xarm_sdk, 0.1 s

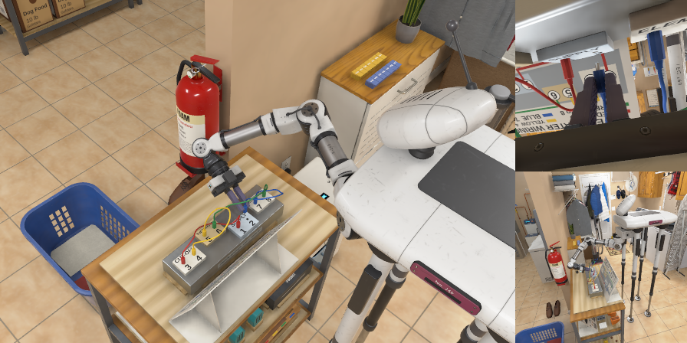R 587 59 931, -91 12 -41, -13 -99 -1, 12. Base. Camera -28 785 2175, 41 -52 -75, -74 -67 6
arm.set_servo_cartesian([587.1, 59.5, 931.3, -179.1, 66.0, -6.7])
arm.set_gripper_position(89)
base.move(0.0, 0.0, 0.0)

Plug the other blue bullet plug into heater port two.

arm.set_servo_cartesian([579.1, 61.4, 928.0, -179.3, 66.5, -6.9])
arm.set_gripper_position(1)
base.move(-0.1, -0.1, 0.0)
